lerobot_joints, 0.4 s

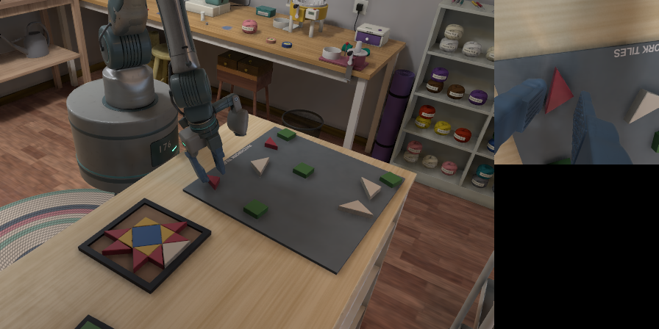R joints 31 26 123 31 35 -26, 447 -164 50, 15 25 -96, 50 82 29, 34. Torso joints 151. Base. Camera 874 -935 676, -34 75 -57, 89 45 6
{"j1.pos": 31.0, "j2.pos": 25.7, "j3.pos": 123.2, "j4.pos": 30.9, "j5.pos": 34.9, "j6.pos": -25.9, "grip.pos": 38, "t1.pos": 150.9, "forward.pos": 0.0, "left.pos": 0.0, "turn_left.pos": 0.0}

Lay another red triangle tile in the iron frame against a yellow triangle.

{"j1.pos": 30.4, "j2.pos": 27.9, "j3.pos": 123.6, "j4.pos": 33.1, "j5.pos": 32.6, "j6.pos": -27.9, "grip.pos": 38, "t1.pos": 150.9, "forward.pos": 0.0, "left.pos": 0.0, "turn_left.pos": 0.0}
